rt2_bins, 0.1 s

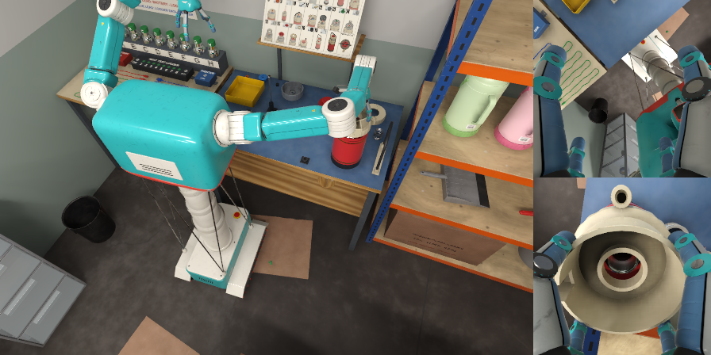R 371 -605 1064, 0 -2 -100, 84 -54 1, 113, tips 0 -63 124, 63 0 124, 0 63 123, -63 0 124. L 375 33 1339, -1 0 -100, 0 -100 0, 126, tips 0 73 123, 73 0 123, 0 -73 123, -73 0 123. Base. Camera -633 -616 2019, 52 22 -82, 30 -95 -6

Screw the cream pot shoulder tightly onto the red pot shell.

0 128 128 127 128 128 128 57 128 128 128 128 128 128 128 128 128 128 128 128 128 128 128 128 128 128 0 128 128 128 128 128 128 128 128 128 128 128 128 128 128 128
